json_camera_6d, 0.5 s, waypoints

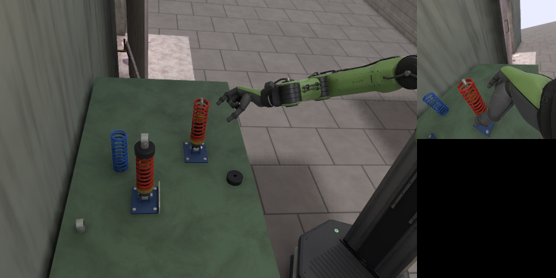R 55 -97 1182, -78 60 18, -35 -65 68, 51, tips 15 2 124, 15 92 125, 6 44 74, -10 40 66. Base. Camera 916, 11 -74 -66
{"arm": {"position": [0.055, -0.097, 1.182], "rotation": [-0.522, -0.467, -0.714, -0.347, -0.649, 0.677], "gripper": 0.051, "thumb": [0.015, 0.002, 0.124], "index": [0.015, 0.092, 0.125], "middle": [0.006, 0.044, 0.074], "ring": [-0.010, 0.040, 0.066]}, "base": [0.000, 0.000, 0.000]}

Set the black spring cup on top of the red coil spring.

{"arm": {"position": [0.119, 0.083, 1.227], "rotation": [-0.406, -0.091, -0.909, -0.791, -0.464, 0.399], "gripper": 0.051, "thumb": [0.015, 0.001, 0.124], "index": [0.015, 0.092, 0.125], "middle": [0.006, 0.044, 0.074], "ring": [-0.010, 0.041, 0.066]}, "base": [0.000, 0.000, 0.000]}
